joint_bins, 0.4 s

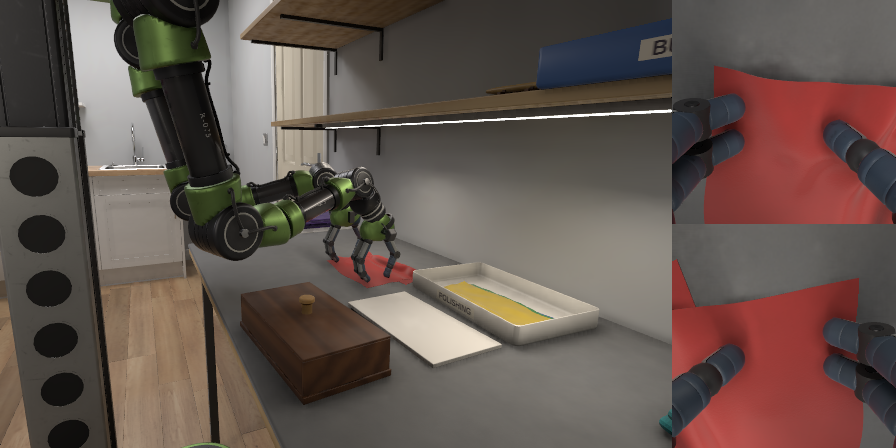R joints -20 7 98 -15 -68 -158, 550 -80 821, -1 0 -100, -100 3 1, 45, tips 0 -32 145, 12 31 147, -12 31 146. L joints -16 7 98 -10 -67 -165, 558 101 821, -1 0 -100, 100 -3 -1, 46, tips 0 32 145, 12 -31 147, -12 -31 147. Torso joints 617. Base. Camera 7 -920 1147, 45 87 -20, 89 -45 1

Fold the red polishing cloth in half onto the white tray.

128 128 126 128 130 129 93 128 128 128 128 128 128 128 128 128 128 128 127 128 130 128 93 128 128 128 128 128 128 128 128 128 128 128 128 128
